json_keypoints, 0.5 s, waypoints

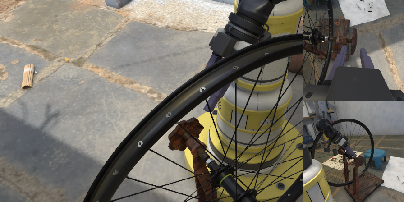R 213 -226 500, 19 -52 -83, -94 -35 1, 30. Camera 662 -377 928, -74 8 -67, 18 98 -8
{"arm": {"points": [190.5, -162.8, 600.2, 236.6, -216.8, 500.3, 189.5, -234.3, 500.6]}}

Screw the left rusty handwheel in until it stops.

{"arm": {"points": [192.9, -168.8, 527.7, 238.8, -223.9, 428.3, 191.4, -240.6, 428.4]}}
